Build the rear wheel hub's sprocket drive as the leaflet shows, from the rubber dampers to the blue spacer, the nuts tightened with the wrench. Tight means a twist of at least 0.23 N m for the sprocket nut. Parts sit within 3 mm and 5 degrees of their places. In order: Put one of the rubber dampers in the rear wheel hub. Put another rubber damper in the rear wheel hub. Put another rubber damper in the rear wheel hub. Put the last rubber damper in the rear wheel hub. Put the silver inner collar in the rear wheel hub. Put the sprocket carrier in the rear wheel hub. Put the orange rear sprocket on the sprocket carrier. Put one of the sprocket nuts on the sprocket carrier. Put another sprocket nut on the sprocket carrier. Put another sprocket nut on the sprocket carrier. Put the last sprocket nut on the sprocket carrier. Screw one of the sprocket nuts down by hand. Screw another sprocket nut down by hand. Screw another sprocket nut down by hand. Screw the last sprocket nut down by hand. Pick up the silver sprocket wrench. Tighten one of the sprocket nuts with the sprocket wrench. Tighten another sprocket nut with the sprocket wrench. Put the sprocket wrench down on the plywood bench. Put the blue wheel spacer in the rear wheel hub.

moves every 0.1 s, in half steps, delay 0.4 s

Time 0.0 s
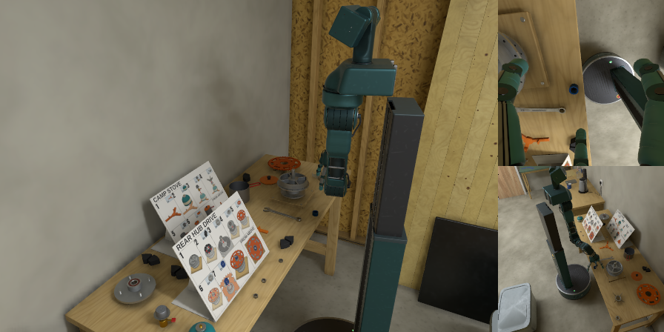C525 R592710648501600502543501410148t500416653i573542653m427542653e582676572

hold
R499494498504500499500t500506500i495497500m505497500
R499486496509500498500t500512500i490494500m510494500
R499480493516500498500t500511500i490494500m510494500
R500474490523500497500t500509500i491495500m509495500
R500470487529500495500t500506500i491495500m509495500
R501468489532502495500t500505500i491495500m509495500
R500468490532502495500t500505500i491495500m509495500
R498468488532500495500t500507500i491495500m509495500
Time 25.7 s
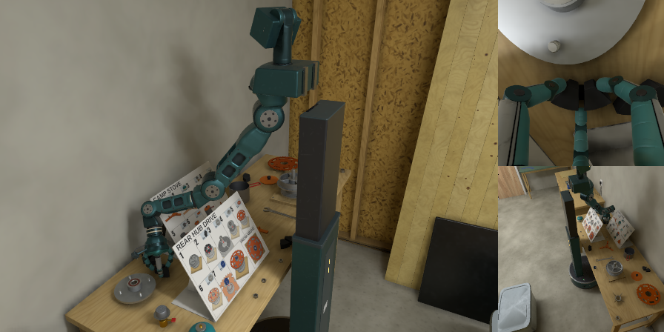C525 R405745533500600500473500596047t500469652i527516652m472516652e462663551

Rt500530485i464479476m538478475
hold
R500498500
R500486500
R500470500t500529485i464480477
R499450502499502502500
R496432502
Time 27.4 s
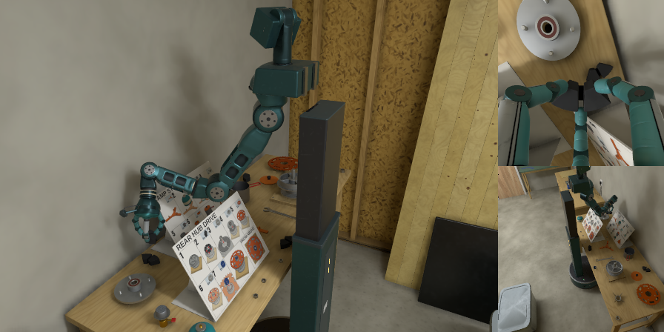C525 R395701539484599498492501600043t500471651i526515651m473516651e465665555

R490428576495532519500i464481478
R501434581497532518500i464481478
R511440588498534516500i464481478
R520448593496534515500i464481478
R530456593497532513500i464481477
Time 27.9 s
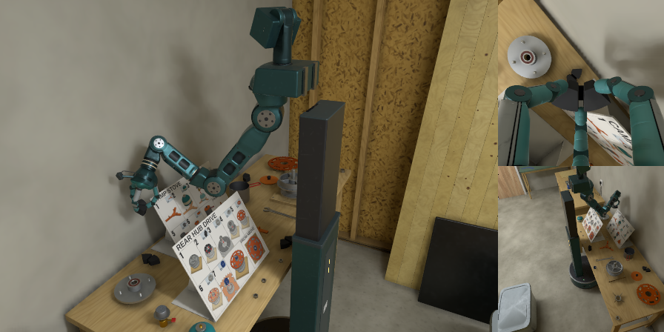C525 R389678556466594501520507598043t500471651i526515651m473516651e464664562

R535458592499532512500i464481477
R544462591499532512500i464481477
R549466590500532510500i464481477
R556472588501532508500i464482477
R560474586501532508500i464482477
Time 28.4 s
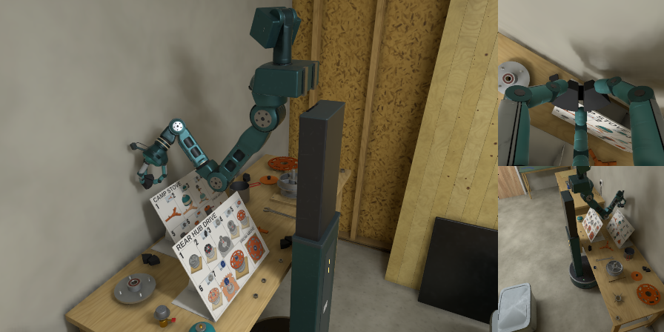C525 R395663581455589511548514587043t500471651i526515651m473516651e468665573

R564476584500532507500i464482477
R567480581501532506500i463482477
R571482579501532506500i463482477
R567484574502530504500i463482477
R542492544502518501500i463482477
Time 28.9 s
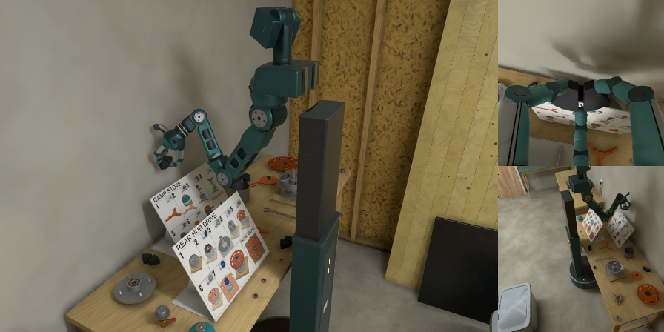C525 R410655606452584524570520568043t500471651i526515651m473516651e477666582

R513498513i463482477
Ri463482477
R497500498i463482477
Ri463482477
Ri463482477
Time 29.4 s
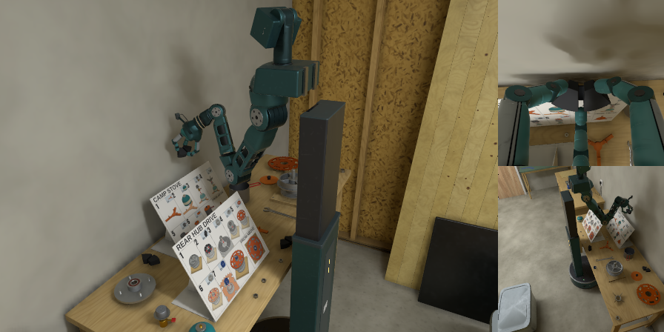C525 R424652621455583534582523553043t500471651i526515651m473516651e484667587

Ri463482477
R502498501i463482477
Ri463483477
Ri463483477
Ri463483478
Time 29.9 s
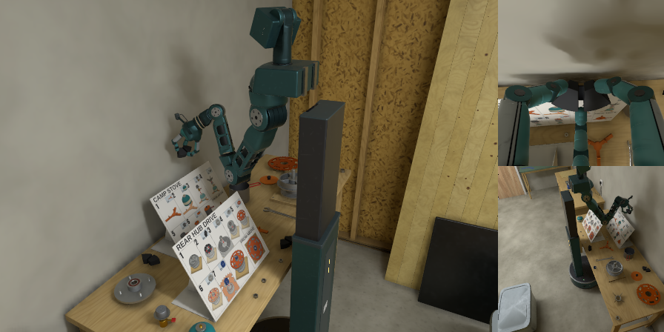C525 R424652621455583534582522553043t500471651i526515651m473516651e483667587

R500500500i463483477
R518498519499508502500i463483477
R548494549500520503500i463483477
R571492569500528503500i463483477
R580492576499532502500i463483477
R580494576499532502500i463483477
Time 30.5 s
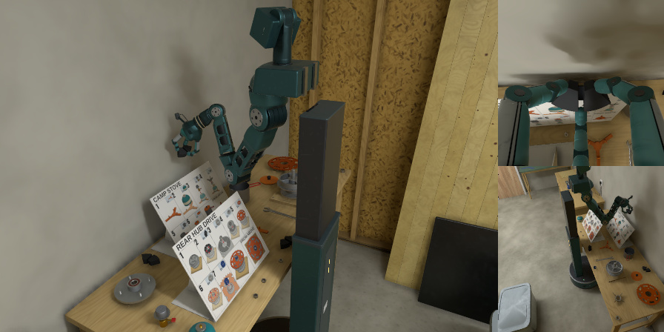C525 R424652621456583534582522553043t500471651i526515651m473516651e484667588

R577498577498530499500i463483477
R577504574497530498500i463483477
R578508572497530498500i463483477
R581510569494530498500i463483477m538478474
R585514567492530497500i463483477
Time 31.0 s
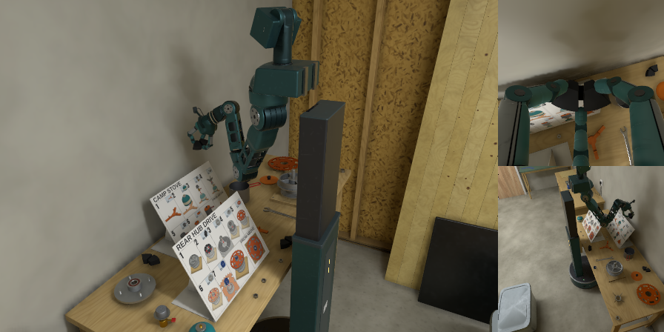C525 R444650641464582544593525529043t500471651i526515651m473516651e494666595

R587518564492530497500i463483477
R589522558490530497500i463483477
R590526551488530499500i463483477
R592528545487530497500i463483477
R595532540484530498500i463483477
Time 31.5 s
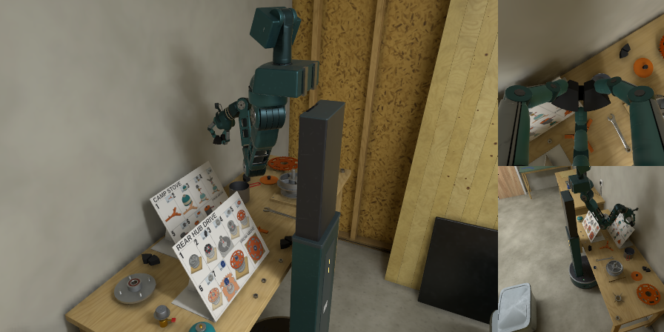C525 R467653661479586547597523500043t500471651i526515651m473516651e504665601

R597536534483532499500i463483477
R598538527484532501500i463483478
R597540518483532499500i463483478
R594544512482532501500t499528487i463483478
R594546506482532501500i463484478
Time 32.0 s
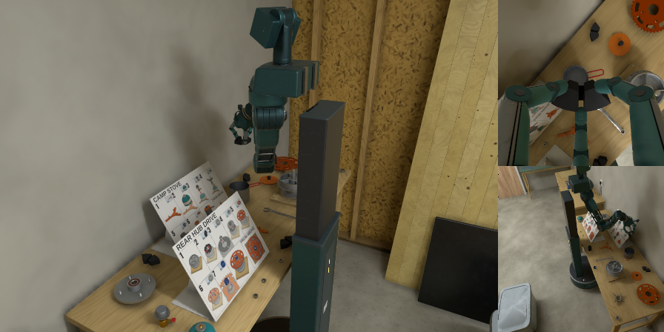C525 R493662673493592539593520470043t500471651i526515651m473516651e514663604

R593548500482532501500i463484478
R591550496482534504500i463484478
R589554492482534504500i463484478
R585560487480532503500i463484478
R578564484482528504500i463484478
